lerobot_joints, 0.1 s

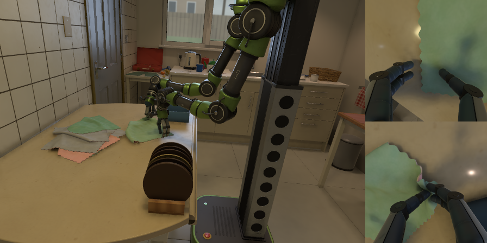R joints 13 15 80 41 -89 90, 583 -261 813, 9 0 -100, -24 -97 -2, 0, tips 0 0 144, 12 9 149, -12 15 143. L joints -36 10 86 11 -69 157, 458 -65 801, -10 16 -98, 52 -83 -19, 50, tips 0 34 146, 12 -33 147, -12 -33 147. Torso joints 656. Base. Camera 305 1119 1342, 3 -93 -36, -100 -6 6
{"right_j1.pos": 13.1, "right_j2.pos": 14.7, "right_j3.pos": 79.8, "right_j4.pos": 41.2, "right_j5.pos": -89.1, "right_j6.pos": 90.1, "right_grip.pos": 0, "right_thumb_x.pos": 0.0, "right_thumb_y.pos": -0.1, "right_thumb_z.pos": 144.2, "right_index_x.pos": 11.5, "right_index_y.pos": 8.9, "right_index_z.pos": 148.7, "right_middle_x.pos": -11.5, "right_middle_y.pos": 15.2, "right_middle_z.pos": 143.0, "left_j1.pos": -35.9, "left_j2.pos": 10.1, "left_j3.pos": 86.0, "left_j4.pos": 11.0, "left_j5.pos": -69.3, "left_j6.pos": 156.8, "left_grip.pos": 40, "left_thumb_x.pos": 0.0, "left_thumb_y.pos": 34.4, "left_thumb_z.pos": 145.7, "left_index_x.pos": 11.5, "left_index_y.pos": -33.0, "left_index_z.pos": 146.7, "left_middle_x.pos": -11.5, "left_middle_y.pos": -33.0, "left_middle_z.pos": 146.6, "t1.pos": 656.4, "forward.pos": 0.0, "left.pos": 0.0, "turn_left.pos": 0.0}

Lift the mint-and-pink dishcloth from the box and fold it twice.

{"right_j1.pos": 12.9, "right_j2.pos": 8.6, "right_j3.pos": 87.8, "right_j4.pos": 41.1, "right_j5.pos": -88.1, "right_j6.pos": 96.1, "right_grip.pos": 0, "right_thumb_x.pos": 0.0, "right_thumb_y.pos": 19.9, "right_thumb_z.pos": 130.4, "right_index_x.pos": 11.5, "right_index_y.pos": -16.9, "right_index_z.pos": 136.3, "right_middle_x.pos": -11.5, "right_middle_y.pos": 12.3, "right_middle_z.pos": 141.9, "left_j1.pos": -34.8, "left_j2.pos": 6.2, "left_j3.pos": 90.5, "left_j4.pos": 10.7, "left_j5.pos": -70.6, "left_j6.pos": 157.5, "left_grip.pos": 38, "left_thumb_x.pos": 0.0, "left_thumb_y.pos": 32.4, "left_thumb_z.pos": 144.7, "left_index_x.pos": 11.5, "left_index_y.pos": -33.2, "left_index_z.pos": 146.0, "left_middle_x.pos": -11.5, "left_middle_y.pos": -33.7, "left_middle_z.pos": 146.6, "t1.pos": 656.2, "forward.pos": 0.0, "left.pos": 0.0, "turn_left.pos": 0.0}
